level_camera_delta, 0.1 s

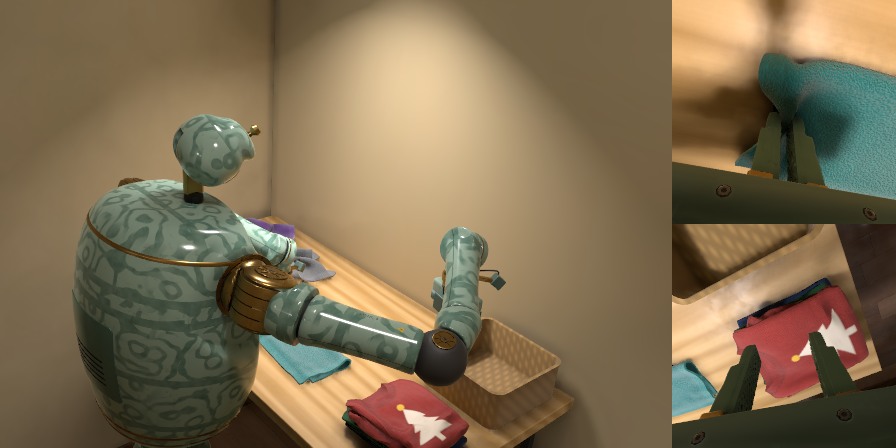R 284 822 1235, -1 100 -1, 43 0 -90, 45. L -93 1023 1577, 1 100 0, 64 -1 -77, 8. Base. Camera 1041, 2 42 91, 100 -6 0

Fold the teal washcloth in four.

R500500500 L500492500500500500497 B500500500
